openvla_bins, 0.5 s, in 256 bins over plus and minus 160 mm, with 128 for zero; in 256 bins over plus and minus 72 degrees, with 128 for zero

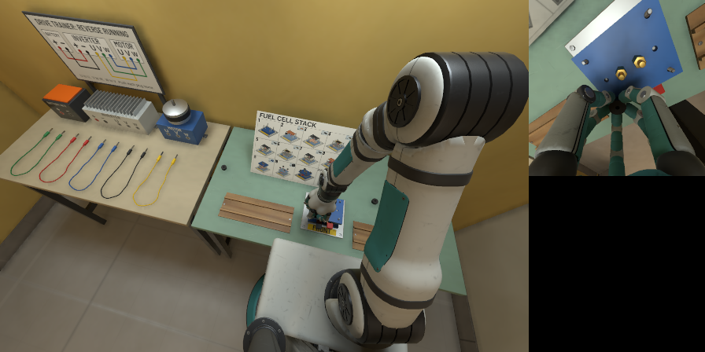R 207 142 859, -1 52 86, -21 84 -51, 20, tips 0 -18 145, 17 -6 145, 11 15 146, -10 14 145, -16 -6 145. Base. Camera 909, 0 -51 -86

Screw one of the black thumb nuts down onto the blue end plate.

126 130 128 128 128 128 8 128 128 128 128 128 128 128 128 128 128 129 129 127 128 128 128 128 128
